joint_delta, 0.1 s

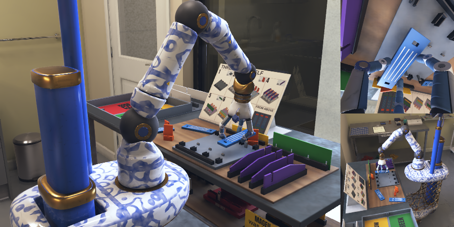R joints 18 24 22 110 0 44 -90, 499 36 81, 6 15 -99, -4 99 15, 69, tips 0 -23 145, 40 33 146, -40 32 146. Torso joints 526. Base. Camera -420 -849 553, 55 79 -29, 82 -58 -2

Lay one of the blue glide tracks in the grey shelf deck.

R431498467488434534589485t500515493i499491500m500491500 B500500500
